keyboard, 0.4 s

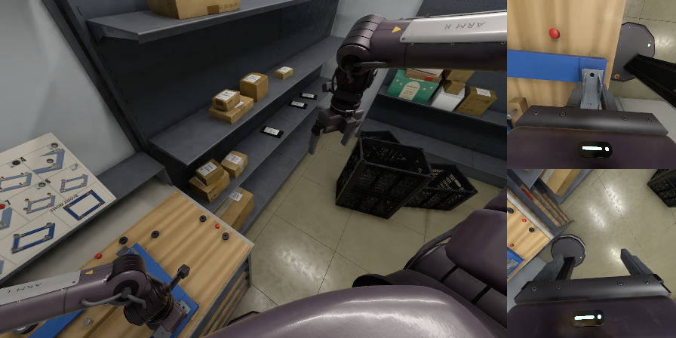R 231 377 443, 0 100 0, 94 0 34, 110. L -232 702 64, 0 100 0, 81 0 -58, 31. Base. Camera 792, 0 74 68, 100 0 0

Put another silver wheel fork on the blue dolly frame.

L> a1 f12 x31
